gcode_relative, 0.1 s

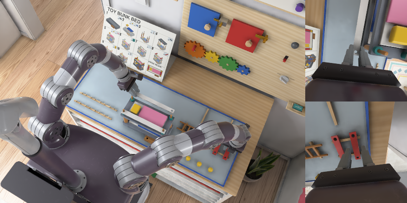R 442 -504 755, 0 0 -100, 0 -100 0, 33. L 461 37 840, 1 -38 -92, -100 0 -1, 20. Base. Camera -105 -379 2188, 38 21 -90, 47 -88 -1

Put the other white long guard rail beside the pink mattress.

T2 G91 G1 X-5.4 Y-1.8 Z25.1 A0.0 B0.0 C0.0 S9.5
